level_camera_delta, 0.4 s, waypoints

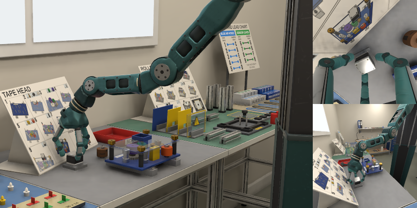R -268 503 1714, 0 100 0, 100 0 -7, 61, tips 0 -39 152, 33 19 153, -34 19 152. Base. Camera 1401, 0 19 98, 100 -3 0

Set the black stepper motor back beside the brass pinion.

R500504500500500500497t500502500i497498500m502499500 B500500500
